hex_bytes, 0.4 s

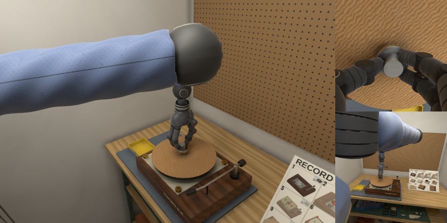R 40 611 844, -1 100 0, -82 0 -57, 20, tips 0 -21 176, 15 20 178, -15 23 178. Base. Camera 796, -2 47 88, 100 5 0

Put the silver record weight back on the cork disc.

87F7FB808800800800F6A800800800800800800800800800800800800
